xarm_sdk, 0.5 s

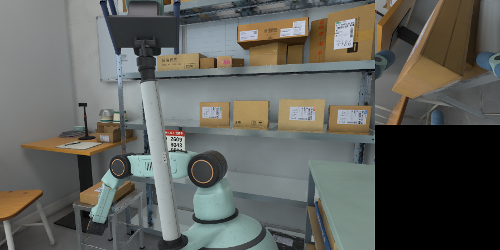R 660 209 531, 93 -36 -6, -7 -1 -100, 103, tips 0 -62 148, 50 29 148, -50 29 148. Base. Camera -628 522 1169, 80 -57 -15, -58 -81 -2
arm.set_servo_cartesian([660.1, 208.7, 530.9, -93.5, -2.1, -111.0])
arm.set_gripper_position(616)
arm.move_thumb(0.0, -62.3, 147.7)
arm.move_index(50.3, 29.3, 147.6)
arm.move_middle(-50.3, 29.1, 147.6)
base.move(0.0, 0.0, 0.0)

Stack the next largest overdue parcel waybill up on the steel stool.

arm.set_servo_cartesian([689.5, 189.9, 525.3, -113.6, -1.2, -101.1])
arm.set_gripper_position(670)
arm.move_thumb(0.0, -63.6, 146.0)
arm.move_index(55.3, 32.0, 146.2)
arm.move_middle(-55.2, 31.8, 146.2)
